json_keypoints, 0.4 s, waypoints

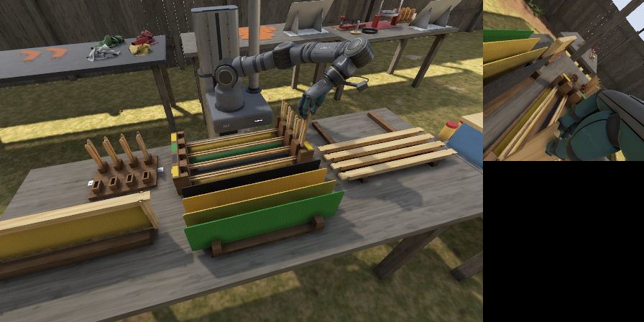R 478 182 223, 0 -14 -99, 0 -99 14, 5, tips 13 31 105, 19 49 107, 3 48 107. Base. Camera 1029 -165 613, -71 16 -69, 24 97 -3
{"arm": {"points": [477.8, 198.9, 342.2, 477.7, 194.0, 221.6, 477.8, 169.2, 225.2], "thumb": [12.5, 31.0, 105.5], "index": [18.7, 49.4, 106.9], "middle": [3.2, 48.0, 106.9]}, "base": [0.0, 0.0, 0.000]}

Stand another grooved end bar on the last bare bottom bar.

{"arm": {"points": [479.4, 205.7, 342.1, 479.1, 199.2, 221.8, 479.2, 179.4, 224.6], "thumb": [12.2, 40.7, 103.1], "index": [18.3, 45.0, 105.7], "middle": [3.6, 41.7, 104.1]}, "base": [-0.1, 0.1, 0.000]}
